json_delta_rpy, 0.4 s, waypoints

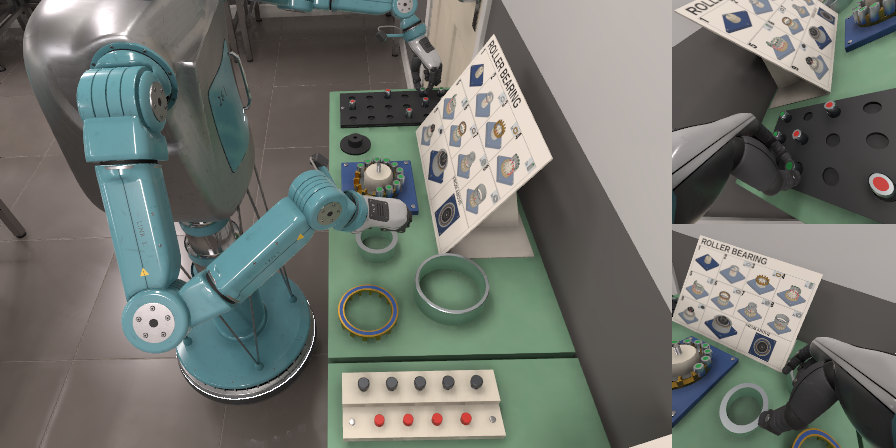R 419 -225 976, 0 42 -91, 100 0 0, 42, tips 15 7 124, 15 86 125, 7 44 74. L 580 360 886, -1 0 -100, -71 70 1, 6, tips 15 -30 124, 16 -58 125, 6 -43 74. Base. Camera 357 -808 1637, -3 67 -75, 100 0 -4

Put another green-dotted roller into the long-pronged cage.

{"right": {"position": {"x": 0.0, "y": 0.0, "z": 0.1}, "thumb": {"thumb_x": 0.0, "thumb_y": 0.1, "thumb_z": 0.0}, "index": {"index_x": -0.1, "index_y": 0.2, "index_z": 0.0}, "middle": {"middle_x": 0.0, "middle_y": 0.2, "middle_z": -0.6}}, "left": {"position": {"x": -0.7, "y": -0.6, "z": 11.7}, "grip": 0.00, "thumb": {"thumb_x": 3.0, "thumb_y": -26.0, "thumb_z": -10.0}, "index": {"index_x": 5.1, "index_y": 24.4, "index_z": -11.3}, "middle": {"middle_x": 0.0, "middle_y": -0.1, "middle_z": -4.5}}}
